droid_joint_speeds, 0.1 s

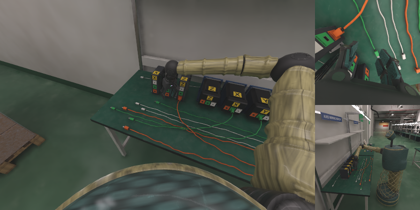R joints 103 46 70 109 -91 -71 49, 745 -170 118, 15 3 -99, -24 97 0, 60. Torso joints 631. Base. Head -8 47. Camera 130 -12 679, 68 -9 -73, -14 -99 0

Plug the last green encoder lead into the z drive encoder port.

[-0.14, -0.19, 0.05, -0.23, 0.12, 0.12, -1.21, 0.46, -0.006, 0.000, 0.000, 0.00, 0.00, 0.00]
